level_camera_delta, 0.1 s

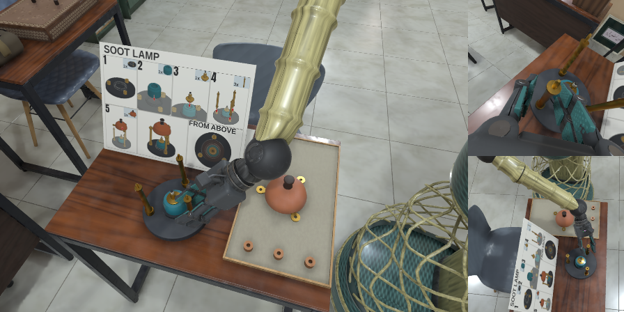R -108 584 317, -72 69 -9, -13 0 99, 42. Camera 671, -1 78 63, 100 1 0

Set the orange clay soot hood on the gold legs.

R530468505500500500500
